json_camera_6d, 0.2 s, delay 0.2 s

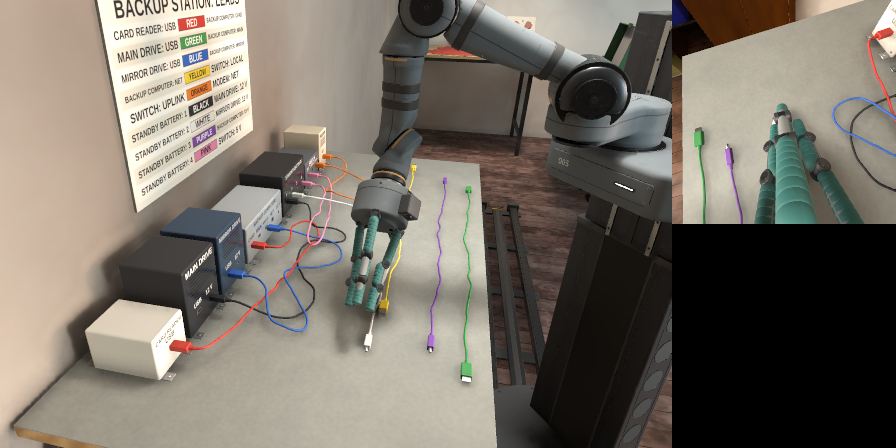R 39 123 811, -25 91 -33, -92 -33 -22, 24. Base. Camera 552, 1 -89 -45
{"arm": {"position": [0.039, 0.123, 0.811], "rotation": [0.304, -0.249, -0.919, -0.920, -0.326, -0.216], "gripper": 0.024}, "base": [0.000, 0.000, 0.000]}

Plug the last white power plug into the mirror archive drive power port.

{"arm": {"position": [0.057, 0.140, 0.808], "rotation": [0.394, -0.271, -0.878, -0.907, -0.266, -0.325], "gripper": 0.024}, "base": [0.000, 0.000, 0.000]}
